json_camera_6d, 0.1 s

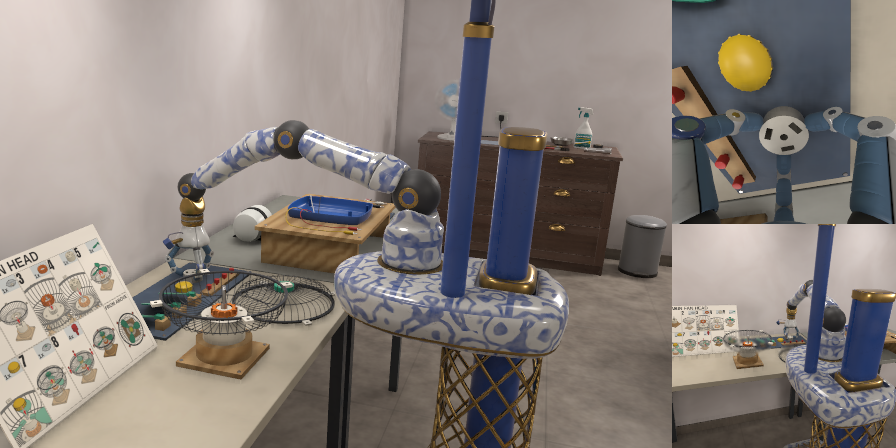R -395 143 1854, -5 96 28, -46 -27 84, 50, tips 0 -33 133, 28 16 133, -28 16 133. Base. Camera 682, 4 -96 -28
{"arm": {"position": [-0.395, 0.143, 1.854], "rotation": [-0.885, 0.089, -0.457, -0.463, -0.268, 0.845], "gripper": 0.050, "thumb": [0.000, -0.033, 0.133], "index": [0.028, 0.016, 0.133], "middle": [-0.028, 0.016, 0.133]}, "base": [0.000, 0.000, 0.000]}

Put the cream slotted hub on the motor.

{"arm": {"position": [-0.395, 0.142, 1.854], "rotation": [-0.885, 0.089, -0.457, -0.463, -0.269, 0.844], "gripper": 0.033, "thumb": [0.000, -0.028, 0.136], "index": [0.018, 0.010, 0.130], "middle": [-0.018, 0.010, 0.130]}, "base": [0.000, 0.000, 0.000]}
